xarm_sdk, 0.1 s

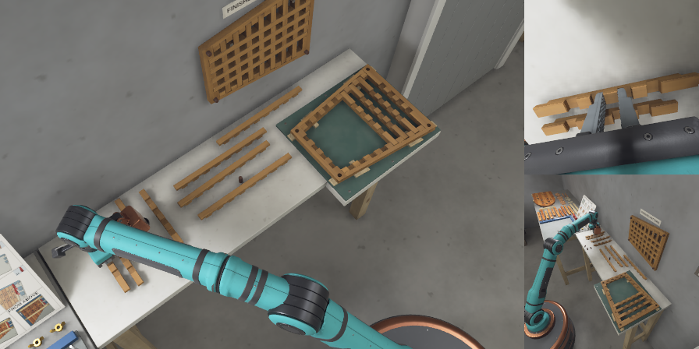R 920 420 25, 1 0 -100, 99 -12 1, 20. Camera 268 433 1419, 33 -32 -89, -70 -71 -1
arm.set_servo_cartesian([920.2, 420.4, 24.9, 179.7, 0.0, 83.0])
arm.set_gripper_position(154)

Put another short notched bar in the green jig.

arm.set_servo_cartesian([920.3, 419.7, 43.8, 179.7, -0.1, 83.0])
arm.set_gripper_position(0)
